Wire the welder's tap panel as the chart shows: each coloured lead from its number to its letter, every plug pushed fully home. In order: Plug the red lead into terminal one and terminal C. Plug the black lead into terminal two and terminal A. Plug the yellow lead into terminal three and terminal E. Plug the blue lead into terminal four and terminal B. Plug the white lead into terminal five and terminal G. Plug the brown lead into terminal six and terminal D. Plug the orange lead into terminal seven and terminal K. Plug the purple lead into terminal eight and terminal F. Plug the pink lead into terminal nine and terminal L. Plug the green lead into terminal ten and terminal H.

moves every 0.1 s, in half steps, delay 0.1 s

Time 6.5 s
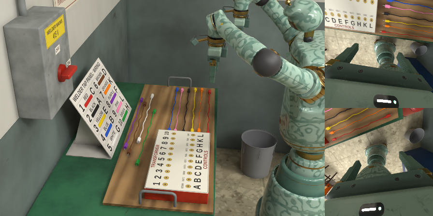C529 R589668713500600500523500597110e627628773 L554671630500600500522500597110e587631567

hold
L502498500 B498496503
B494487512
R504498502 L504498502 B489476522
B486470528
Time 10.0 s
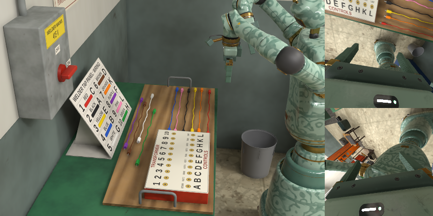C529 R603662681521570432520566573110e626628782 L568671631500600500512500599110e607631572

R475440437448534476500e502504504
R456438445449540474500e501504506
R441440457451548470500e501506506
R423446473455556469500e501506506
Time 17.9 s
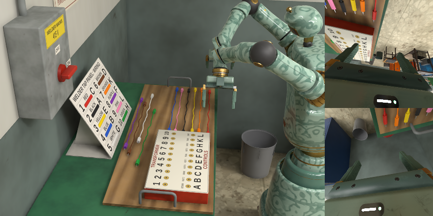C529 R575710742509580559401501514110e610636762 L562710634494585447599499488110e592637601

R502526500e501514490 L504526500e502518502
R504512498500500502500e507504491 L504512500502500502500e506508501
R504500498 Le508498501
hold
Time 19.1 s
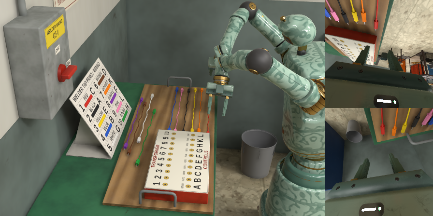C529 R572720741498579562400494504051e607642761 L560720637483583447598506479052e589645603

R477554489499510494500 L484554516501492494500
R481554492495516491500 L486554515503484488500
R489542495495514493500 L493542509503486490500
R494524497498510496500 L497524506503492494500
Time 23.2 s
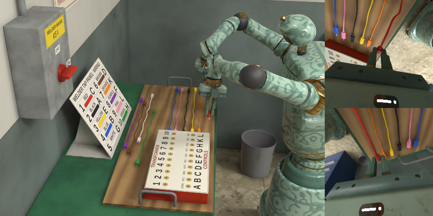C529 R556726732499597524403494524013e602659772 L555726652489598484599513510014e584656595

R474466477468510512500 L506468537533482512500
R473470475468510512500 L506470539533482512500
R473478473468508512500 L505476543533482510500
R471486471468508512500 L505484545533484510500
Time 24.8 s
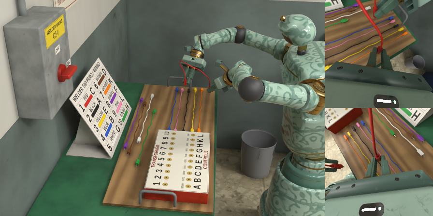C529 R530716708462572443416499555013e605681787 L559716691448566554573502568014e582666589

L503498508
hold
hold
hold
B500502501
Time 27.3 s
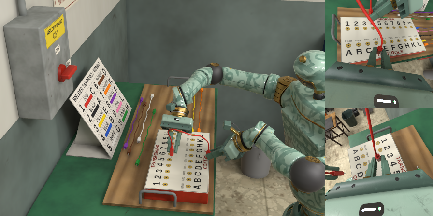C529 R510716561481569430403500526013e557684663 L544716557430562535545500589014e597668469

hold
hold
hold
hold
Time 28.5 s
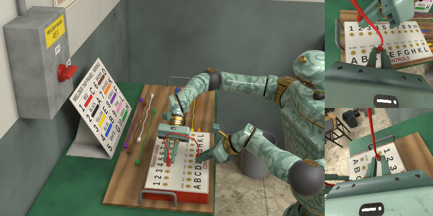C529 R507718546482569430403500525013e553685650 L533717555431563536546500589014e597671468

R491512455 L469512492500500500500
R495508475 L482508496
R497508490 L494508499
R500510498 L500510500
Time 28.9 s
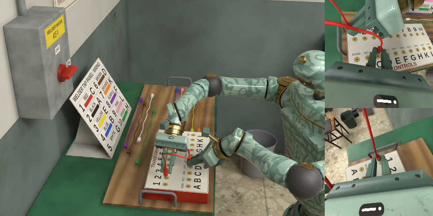C529 R505721538481570431403500526013e552686638 L527720553432564536546499589014e595674468

R502508500 L502508500
R502504502
L502500500
hold
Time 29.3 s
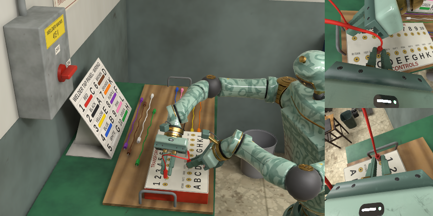C529 R505722538481570431403499526013e552687638 L527722553431563536546499589014e595675468

hold
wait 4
R502512504 L507510507498500500500
R501522506 L511518511
R500520504e500506504 L507516509
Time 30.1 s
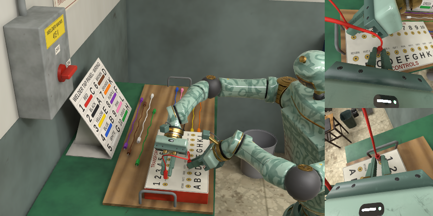C529 R505724538481570431403499526013e552688639 L528723554432564535546500589014e595675469

R500510502e500500502 L504510502
R502504500 L502506498
R502506500 L502506498
R502512500 L500512500e498502504
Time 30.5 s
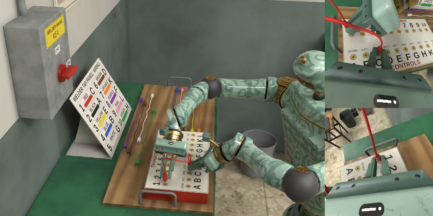C529 R505727539481570431403499526013e552689639 L528726554432564535546500589014e594677469

R502516500 L500518500
R502512500 L502512500500500498500
hold
hold
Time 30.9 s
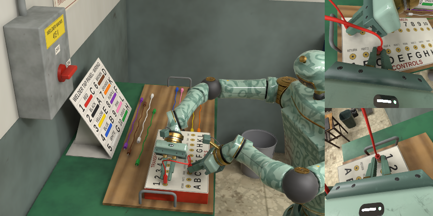C529 R505729539481569431404499526013e552690639 L528728554431564535546500589014e593678469

hold
hold
R500512500 L502512500
R500520500 L504522500
R500530500 L502530500
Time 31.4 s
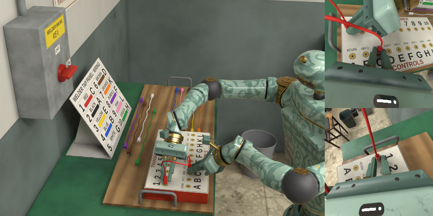C529 R505730539480569430404499526013e552691639 L528728554431563535546500589014e593679469

R500536500 L502536500
R500532500 L502528502
R500524500 L502526500
R500512500 L502512500
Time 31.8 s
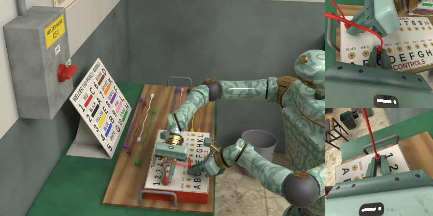C529 R505731539480568429404499527013e552692640 L528730554429561536545500589014e593682469

R500498500 L502498500
R500494500 L502494500
hold
hold
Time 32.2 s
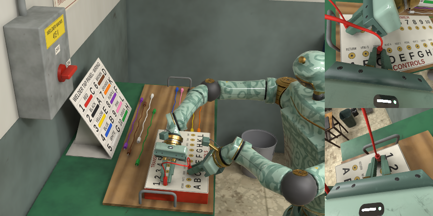C529 R505731539481570431403500526013e552692639 L528730554432564535546499589014e593680469

hold
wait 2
R502498500500500500500 L502498500500500500500
hold
hold
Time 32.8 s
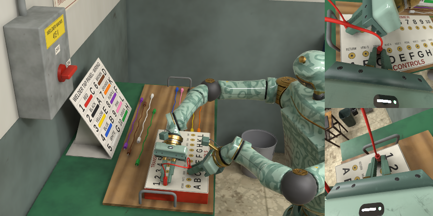C529 R505731539481570431403500526013e552691639 L528730554432565535546499589014e593679470

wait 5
R502498500500500500510 L502498500500500500510
R502498500500500500508 L502498500500500500508
hold
hold
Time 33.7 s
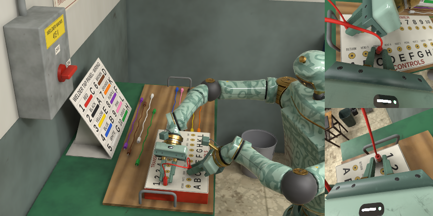C529 R505731539481570431403500526021e552691639 L528730554432565535546499589022e593679470

R502500502 L504500498
R504494515498500502500 L515494494500500502500
R509484531 L529484489
R516470554 L543470491
R520456569 L553458498
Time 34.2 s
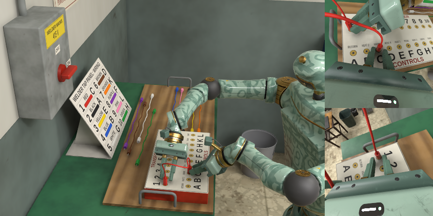C529 R505730542481569431403499526021e552691643 L531728553432564535546500589022e595679467

R518442573 L547446513
R515438566 L537438526
R512448552 L527448525
R508464533 L518466518
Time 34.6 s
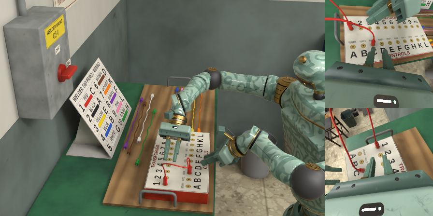C529 R509719556480569431404499526021e555686657 L541718555432564535546500589022e598671467

R504482515 L507484509
hold
L502498500
hold
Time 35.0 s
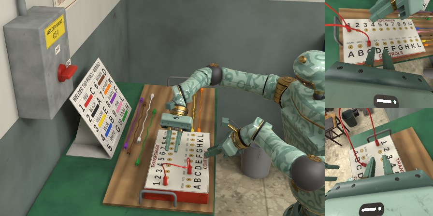C529 R510714561481569431403499526021e557684661 L543713557432564535546500589022e597667468

hold
B499496498
B498489494
B497480489
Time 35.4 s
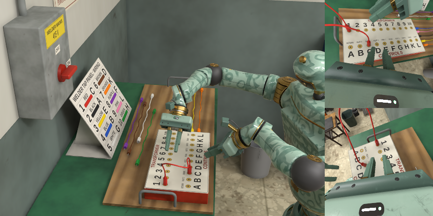C529 R510714561481570431403499526021e557684662 L543713558432564535546500589022e597667469

B495473485
B494466482
B493459478
B491453475
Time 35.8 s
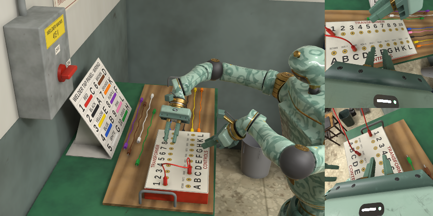C529 R509714580478570432405499530021e560684678 L542713575434564538550500587022e592667483

R502498504 B490448472
B489445470
B489443469
B489440468
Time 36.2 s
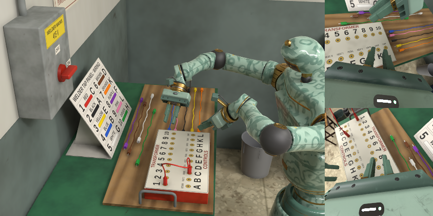C529 R509714615472569434407499538021e568684709 L542713608437564543557500582022e584667512

B488440468
B488441468
B489443469
B490446471
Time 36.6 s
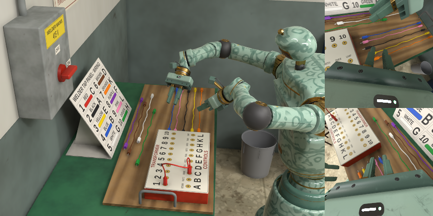C529 R513714657466569436412500547021e581684744 L545713646441564549564500577022e578667547

B491450474
B492456476
B493462479
B494469483
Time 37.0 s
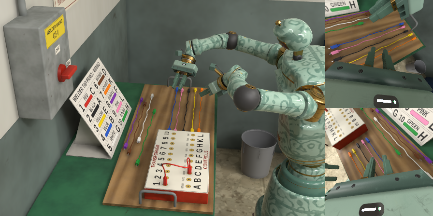C529 R519714691461569439416500554021e594684773 L550713678445565553570500571022e575667576

B496477488
B497485492
B499492496
hold
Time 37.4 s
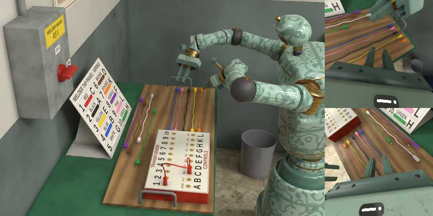C529 R523714708459569441418500557021e601684786 L554713693447565555573500569022e575667591

hold
hold
hold
hold
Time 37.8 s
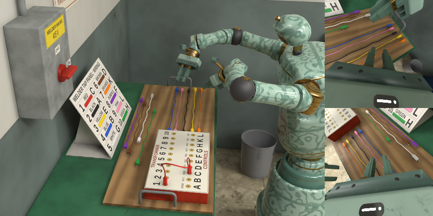C529 R524714709459569441418499557021e601684787 L554713694448564556573500568022e575667592

hold
R504500502504498498530 L499500494496502498530
R505502509509498495500 L495502487491504495500
R506506515516496488500 L489506477481506490500
R510510519522494484500 L482510468473508487500
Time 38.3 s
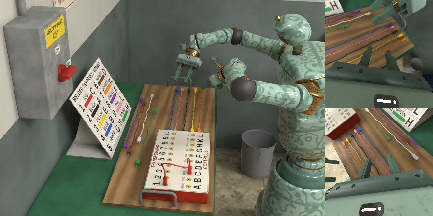C529 R524714709460572443417499556052e601683787 L553714693450567554574501567052e575666591

R511510523526492483500 L480512463470510484500
R513510526528492481500 L480512463468512482500
R511510525529492479500 L480512462468512482500
R511512527529492479500 L478510461468512482500
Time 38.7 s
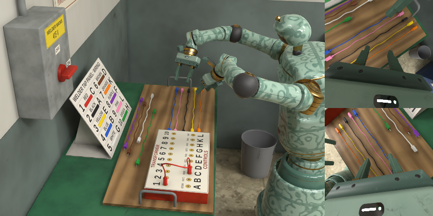C529 R526717714473585455414500552051e598678782 L549716685462583542579506561052e577662591

R511510525529490479500 L480510460466512482500
R513510526529490479500 L480512462466514482500
R513510526528492481500 L480512462466512482500
R511510525528492481500 L478512461466512482500
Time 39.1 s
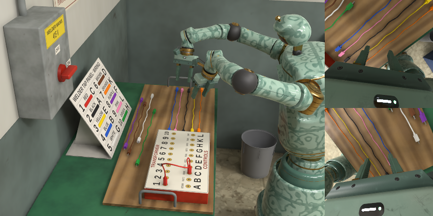C529 R528719720490596473411504546051e594673774 L544719677477595523586509551052e576660595

R511510525530492481500 L478510461466512484500
R513512526530490481500 L478514459468512484500
R513514526530488485500 L478516459467516486500
R511518527531488489500 L478520459469520488500
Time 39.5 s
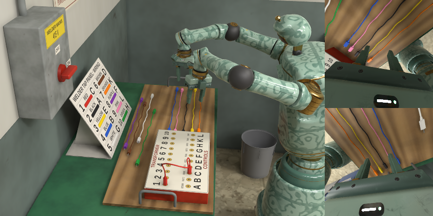C529 R531722726505600494409507541051e591671765 L539721669491600501591508540052e575660602

R511522527533486492500 L476522459469522492500
R511524527535484494500 L475524457471524493500
R513526528535484496500 L475526457471526493500
R513528528535482496500 L476526459471526493500
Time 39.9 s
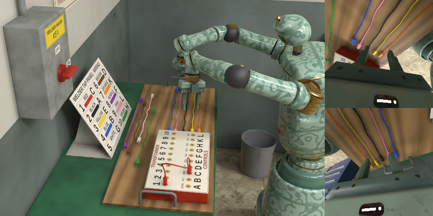C529 R533726732511598518406504533051e589670759 L534726660497598479597508523052e572663609

R511526527535482494500 L476526459470526495500
R511526527535484496500 L476526459472526495500
R511524525533484496500 L476526459473526493500
R509522523529484495500 L480522465475522493500
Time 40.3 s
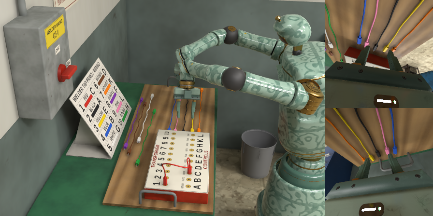C529 R535733738510589544402500521051e587672756 L528732651496592460600505502052e570668614

R508516517523488497500 L485514476482516496500
R507510511514494500500 L492508485490510499500
R504504504506498501500 L497504492494506499500
hold
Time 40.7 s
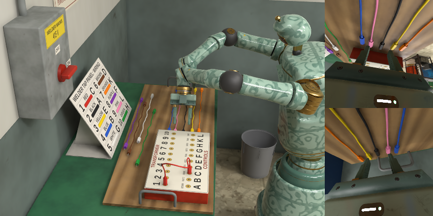C529 R536736741507580559401500513051e586674754 L525736645494585448599500489052e569672616

L500500500
R502498500
hold
hold
hold
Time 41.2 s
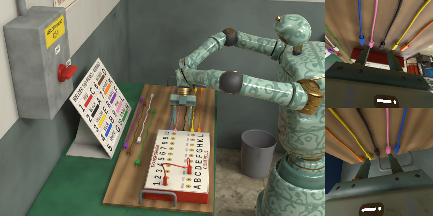C529 R537737742507580559401500513051e586674754 L524736645494585447599500488052e569672617

R505506507508500499470 L505506493492500503470
R507514513516500498500 L510514485484500502500
R508522515519500496500 L510522481482500502500
R506524515518500498500 L506526483484500502500
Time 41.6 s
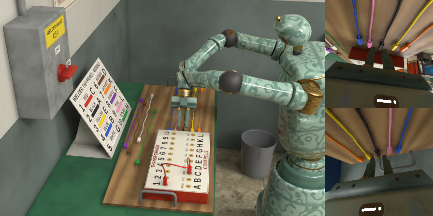C529 R537739744508575565401500513021e586675752 L526739643493581441599500488022e569672618

R505522511 L505522489490500503500
R502514504504500500500 L502514496
R502506502 L502506498498500500500
hold
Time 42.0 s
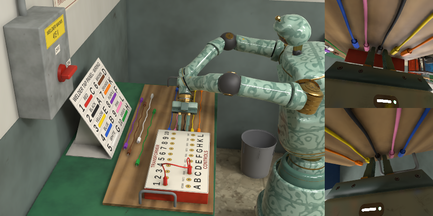C529 R538743746509571570401500513021e585678750 L526743641492577436599500488022e569675619

hold
hold
R502498498500500500478 L502498500500500500478
hold
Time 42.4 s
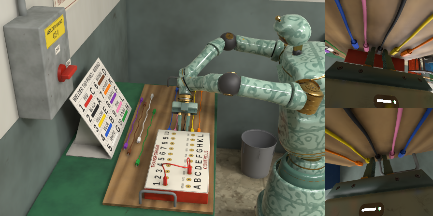C529 R538743746509571570401500513019e585678750 L526743641492576436599500488022e569675620

hold
hold
R500494498498498500500 L500496502504500500500
R500488496492498501500 L502490504508500499500
R501478492484500502500 L503478508516498498500
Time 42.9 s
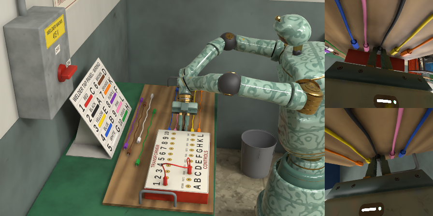C529 R538743745509571570401500512014e585678750 L526743641492577437599500488014e569675619

R500468486473502503500 L505466513526498499500
R498462482469504507500 L506460517532496502500
R494460479467506510500 L508460519534492504500
R493462477467506510500 L512462519536488506500
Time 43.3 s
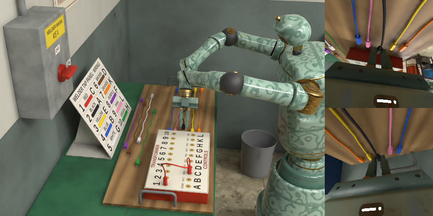C529 R538737742507582557401499513014e587673757 L527737643493587451599502489014e570671612

R493464477467508510500 L514464518535484508500
R493464475468510512500 L514466518533482510500
R491466475468510512500e517486530 L514466520533482510500
R491466477466510512500e516490532 L514466520533482510500
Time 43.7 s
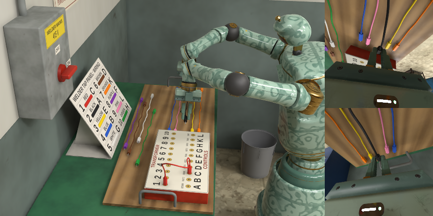C529 R536729737502594535402495520013e590670764 L529729647491596473600509502014e572667601

R491466477466510512500e516492532 L512466517533482510500
R493468475468510512500 L514466520533484512500
R493470473468508512500 L514468520535484512500
R491476473468508512500 L514474520535482510500
